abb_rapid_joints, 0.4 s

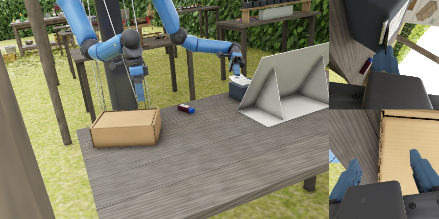R joints -26 21 87 -1 -106 -56, 520 -7 146, 4 1 -100, 99 -14 4, 78. L joints 77 11 66 65 -97 -4, 360 523 93, 83 -41 -38, 43 3 90, 0. Torso joints 768. Base. Camera 1612 -206 536, -89 24 -39, 30 95 -11
T_ROB_R: MoveAbsJ [-25.6,20.9,87.3,-0.6,-105.5,-56.2], vmax, fine, tool0;
T_ROB_R: g_MoveTo 78.2;
T_ROB_L: MoveAbsJ [76.7,11.4,65.9,65.4,-96.8,-4.2], vmax, fine, tool0;
T_ROB_L: g_MoveTo 0.3;
Set_torso [767.6];
Set_base [0.0,0.0,0.0];

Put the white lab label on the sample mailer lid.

T_ROB_R: MoveAbsJ [-13.1,26.8,83.9,0.5,-107.7,-56.7], vmax, fine, tool0;
T_ROB_R: g_MoveTo 12.1;
T_ROB_L: MoveAbsJ [76.6,9.0,76.9,66.9,-100.1,3.6], vmax, fine, tool0;
T_ROB_L: g_MoveTo 0.0;
Set_base [0.1,0.0,0.0];
